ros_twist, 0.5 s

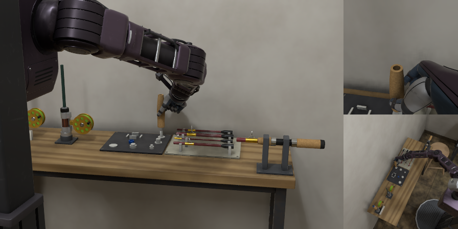R 661 -132 89, 5 62 -79, 100 -8 0, 10, tips 13 23 104, 13 55 105, 6 36 58, -8 34 52, -17 33 47. Base. Camera -802 -627 537, 91 29 -28, 30 -95 0

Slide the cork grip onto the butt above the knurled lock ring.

twist: {linear: {x: -0.058, y: 0.145, z: 0.148}, angular: {x: 0.01, y: 0.01, z: 0.02}}
gripper: {position: 0.000}
thumb: {thumb_x: 0.000, thumb_y: 0.000, thumb_z: 0.000}
index: {index_x: 0.000, index_y: 0.000, index_z: 0.000}
middle: {middle_x: 0.000, middle_y: 0.000, middle_z: -0.005}
ring: {ring_x: 0.000, ring_y: 0.000, ring_z: -0.005}
little: {little_x: -0.001, little_y: -0.001, little_z: -0.006}
cmd_vel: {linear: {x: 0.000, y: 0.000}, angular: {z: 0.000}}
